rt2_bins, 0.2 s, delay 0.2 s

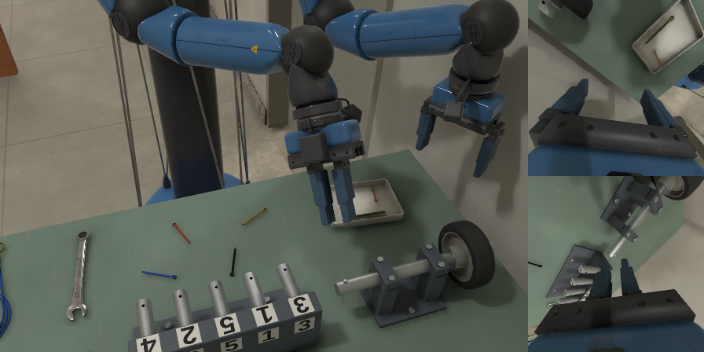R 607 202 149, 64 10 -76, 40 80 44, 20. L 479 434 118, 3 0 -100, -80 -60 -2, 94. Camera 1066 30 661, -73 11 -68, 16 99 -1

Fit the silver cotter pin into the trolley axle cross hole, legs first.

0 128 128 129 128 128 128 200 128 128 128 128 128 128 0
